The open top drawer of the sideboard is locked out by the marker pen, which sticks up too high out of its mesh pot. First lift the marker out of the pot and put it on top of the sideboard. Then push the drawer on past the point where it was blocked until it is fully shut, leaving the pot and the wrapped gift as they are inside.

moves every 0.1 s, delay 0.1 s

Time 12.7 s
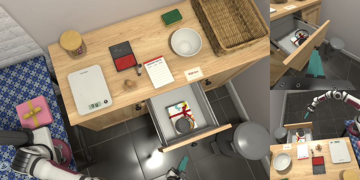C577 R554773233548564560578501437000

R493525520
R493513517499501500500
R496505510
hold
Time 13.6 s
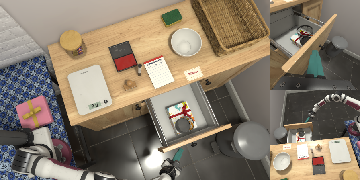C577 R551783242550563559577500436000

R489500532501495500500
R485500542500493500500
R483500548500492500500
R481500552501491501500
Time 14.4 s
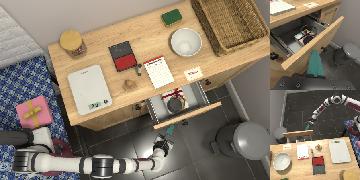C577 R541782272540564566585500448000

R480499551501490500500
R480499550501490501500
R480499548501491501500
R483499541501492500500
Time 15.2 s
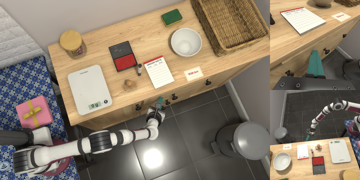C577 R529782305528564572593500464000

R493499512
hold
R495499507
hold
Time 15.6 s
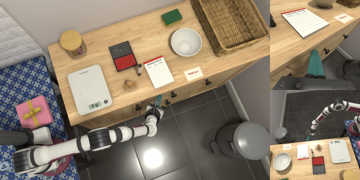C577 R528782309528564571593499463000

hold
R496496500501497501500
R497491491501497501528
R499484474
R502481462501499500540
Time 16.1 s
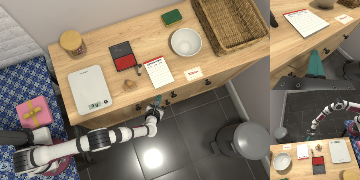C577 R527781307527564572594500465000

R504480458501499500540
R504481459500499501540
R503485467500500501540
R502490478500500500536
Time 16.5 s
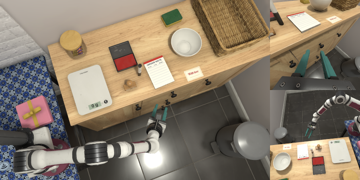C577 R528772290526564572594500466043

R501495489
hold
hold
hold
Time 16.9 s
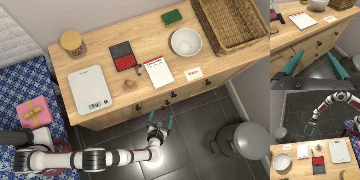C577 R529770284526564573594500466079

hold
hold
hold
hold
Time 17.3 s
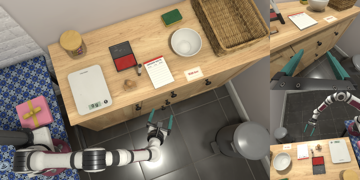C577 R529770284526564572594500466079

hold
hold
hold
hold
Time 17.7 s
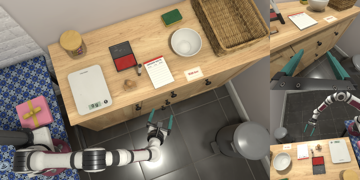C577 R529770284526564572594500466079

done
